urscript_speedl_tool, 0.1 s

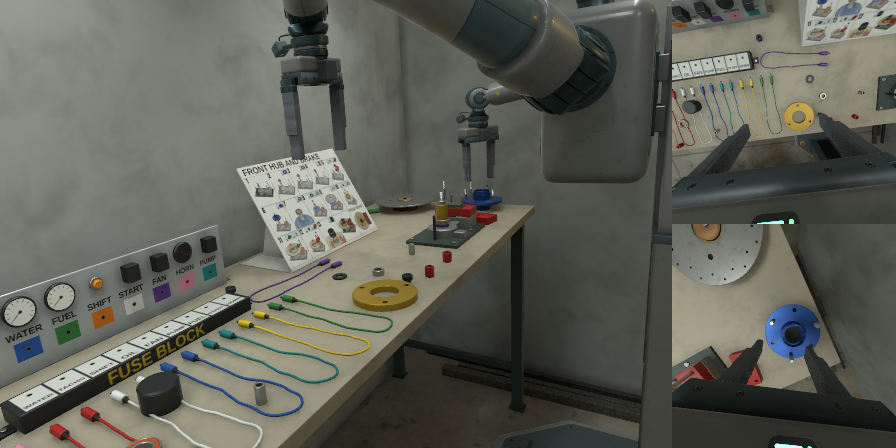R 467 274 1601, 0 100 -1, 95 0 32, 77. L -37 75 919, 0 100 0, 56 0 83, 128. Base. Camera 394, -2 24 97, 100 9 0

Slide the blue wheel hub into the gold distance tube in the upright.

speedl(in_tool([0.023, 0.034, 0.020, 0.01, 0.01, -0.14]), a=5) # right
rq_move(101) # right
speedl(in_tool([0.000, 0.000, 0.000, 0.00, 0.00, 0.00]), a=5) # left
rq_move(0) # left
set_base([0.000, 0.000, 0.00])
